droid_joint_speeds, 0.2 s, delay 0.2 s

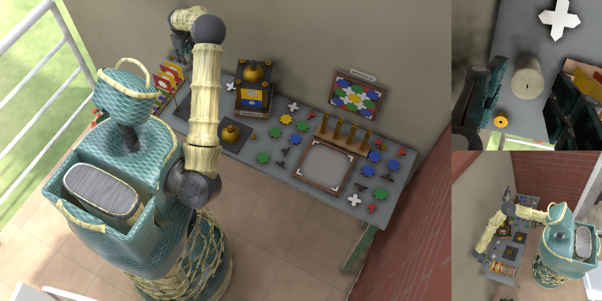R joints 130 -16 41 85 -29 -51 -31, 692 265 90, 0 0 -100, -100 1 0, 52. Torso joints 617. Base. Camera -401 -694 1678, 40 29 -87, 49 -87 -6

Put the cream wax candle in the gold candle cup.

[-0.07, 0.00, 0.01, -0.01, -0.08, 0.02, 0.05, 0.54, 0.002, 0.000, 0.000, 0.00]
